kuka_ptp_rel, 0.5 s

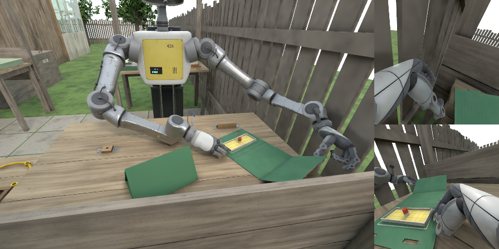R joints 60 17 -87 81 -17 -14 138, 567 264 13, -18 76 -63, 88 40 24, 0, tips 22 47 87, 19 52 135, 7 47 80, -11 44 71. L joints 16 53 8 57 -100 36 -158, 705 624 36, 58 -50 -65, -67 -74 -3, 34, tips 14 -16 125, 16 -85 127, 7 -47 80, -11 -44 71. Torso joints 679. Base. Camera 1135 64 471, -86 6 -50, 7 100 1

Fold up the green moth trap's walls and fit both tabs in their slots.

R: PTP_REL {A1 -0.14, A2 -0.06, A3 0.08, A4 -0.15, A5 -0.08, A6 0.10, A7 -0.10}
R: SET_index({index_x 0.9, index_y -0.7, index_z -0.8})
L: PTP_REL {A1 -2.15, A2 -0.59, A3 -1.92, A4 5.21, A5 -3.36, A6 -2.16, A7 6.61}
L: GRIP(41.6)
L: SET_thumb({thumb_x -0.6, thumb_y 1.5, thumb_z 2.4})
L: SET_index({index_x -0.2, index_y -2.9, index_z 2.2})
